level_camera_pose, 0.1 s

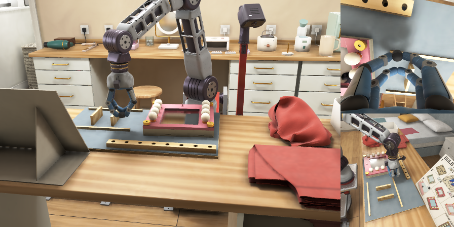R -182 426 1100, -1 100 -2, -100 -1 -2, 17, tips 18 -16 146, 18 17 146, -18 6 143, -18 -6 143. Base. Camera 1314, -1 37 93, 100 2 0
R454607525499600498400499498017t500500500i500500500m500500500r500500500 B500500500

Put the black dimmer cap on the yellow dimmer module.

R467603535500600499400500498002t500514494i500480492m500491496r500508496
